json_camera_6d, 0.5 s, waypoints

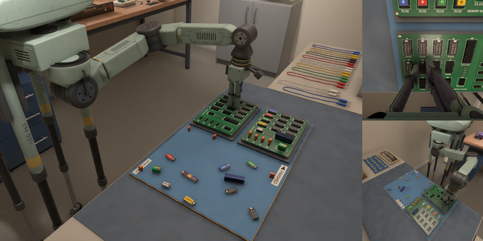R 205 -76 1062, -1 83 56, -57 46 -68, 15. Base. Camera 585, 1 -83 -56
{"arm": {"position": [0.205, -0.076, 1.062], "rotation": [0.820, 0.330, -0.467, -0.572, 0.458, -0.680], "gripper": 0.015}, "base": [0.000, 0.000, 0.000]}

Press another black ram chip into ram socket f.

{"arm": {"position": [0.205, -0.077, 1.061], "rotation": [0.820, 0.329, -0.468, -0.572, 0.459, -0.680], "gripper": 0.030}, "base": [0.000, 0.000, 0.000]}
